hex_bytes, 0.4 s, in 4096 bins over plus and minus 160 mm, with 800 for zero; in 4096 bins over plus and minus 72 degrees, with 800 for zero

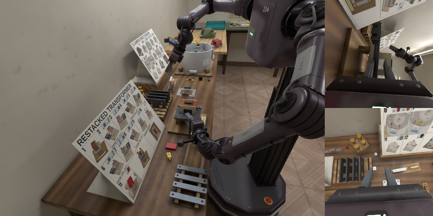R 9 436 1047, -48 87 13, 27 0 96, 35. L 88 534 675, -25 4 97, 1 -100 5, 27. Base. Camera 629, -3 57 82, 100 6 0

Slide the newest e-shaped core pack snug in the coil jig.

800800800800800800AF18C47EA6B0800800800C1B800800800
